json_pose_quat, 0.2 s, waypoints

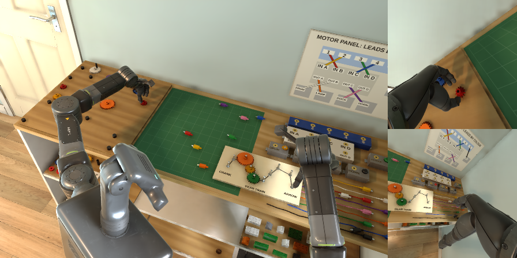R 564 -215 324, 0 0 -100, 100 0 0, 96, tips 15 -12 123, 21 106 124, 4 106 125, -13 107 122, -28 104 102. L 563 641 50, 0 0 -100, -83 -55 0, 37, tips 15 -21 124, 23 -73 125, 7 -73 125, -10 -40 66, -21 -40 59. Base. Camera -67 -378 1058, 48 50 -72, 75 -67 4
{"right": {"position": [0.564, -0.215, 0.324], "rotation": [0.001, -0.707, -0.707, 0.001], "gripper": 0.096, "thumb": [0.015, -0.012, 0.123], "index": [0.021, 0.106, 0.124], "middle": [0.004, 0.106, 0.125], "ring": [-0.013, 0.107, 0.122], "little": [-0.028, 0.104, 0.102]}, "left": {"position": [0.563, 0.641, 0.050], "rotation": [0.001, 0.881, -0.473, 0.002], "gripper": 0.037, "thumb": [0.015, -0.021, 0.124], "index": [0.023, -0.073, 0.125], "middle": [0.007, -0.073, 0.125], "ring": [-0.010, -0.040, 0.066], "little": [-0.021, -0.040, 0.059]}, "base": [0.000, 0.000, 0.000]}

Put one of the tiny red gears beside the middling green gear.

{"right": {"position": [0.565, -0.215, 0.324]}, "left": {"position": [0.563, 0.640, 0.046], "rotation": [0.000, 0.881, -0.474, 0.001], "thumb": [0.015, -0.020, 0.124], "ring": [-0.010, -0.040, 0.065], "little": [-0.022, -0.040, 0.059]}}
